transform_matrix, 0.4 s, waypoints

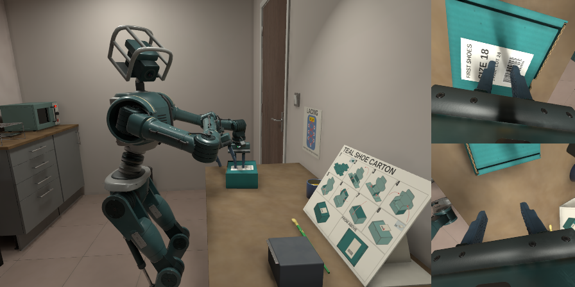R 405 -35 159, 36 0 -93, 93 -8 35, 60. L 472 112 91, 1 0 -100, -100 8 -1, 28. Base. Camera 381 -1208 507, -2 98 -22, 100 1 -3
right matrix: 0.070 0.932 0.356 0.405 0.997 -0.077 0.004 -0.035 0.031 0.354 -0.935 0.159; gripper: 0.060
left matrix: -0.076 -0.997 0.009 0.472 -0.997 0.076 0.001 0.112 -0.001 -0.009 -1.000 0.091; gripper: 0.028
base: 0.000 0.000 0.000

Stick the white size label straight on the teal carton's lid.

right matrix: 0.078 0.964 0.254 0.411 0.996 -0.086 0.019 -0.053 0.040 0.252 -0.967 0.168
left matrix: -0.078 -0.997 -0.001 0.468 -0.997 0.078 0.003 0.112 -0.002 0.001 -1.000 0.082
